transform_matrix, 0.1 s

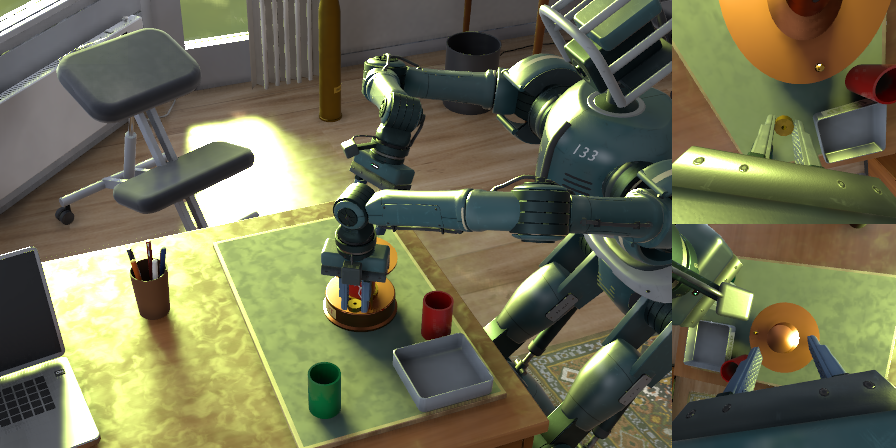R 486 -55 952, 35 15 -92, 38 -93 0, 64. L 555 68 871, 0 0 -100, -85 52 0, 24. Base. Camera 1007 1242 1973, -27 -76 -59, -94 34 0
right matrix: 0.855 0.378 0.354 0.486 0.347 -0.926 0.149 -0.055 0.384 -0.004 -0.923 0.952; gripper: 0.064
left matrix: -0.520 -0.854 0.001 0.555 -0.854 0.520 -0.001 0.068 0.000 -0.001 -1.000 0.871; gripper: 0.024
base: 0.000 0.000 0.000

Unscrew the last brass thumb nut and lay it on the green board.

right matrix: 0.854 0.379 0.356 0.487 0.347 -0.925 0.153 -0.048 0.387 -0.007 -0.922 0.952
left matrix: -0.644 -0.765 0.000 0.565 -0.765 0.644 0.000 0.079 0.000 0.000 -1.000 0.843; gripper: 0.016
